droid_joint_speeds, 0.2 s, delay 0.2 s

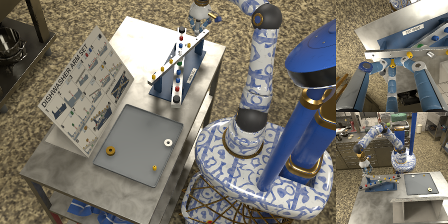R joints 81 30 47 85 -22 75 -71, 383 -361 176, 0 2 -100, 78 63 1, 9, tips 0 -11 146, 12 7 146, -10 6 146. Torso joints 525. Base. Camera 82 838 1360, 18 -53 -83, -93 -37 3

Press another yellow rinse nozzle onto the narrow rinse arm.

[0.00, 0.00, 0.00, 0.00, 0.00, 0.00, 0.00, 1.00, 0.000, 0.000, 0.000, 0.000, 0.000, 0.000, 0.000, 0.000, 0.000, 0.000, 0.000, 0.000, 0.00]
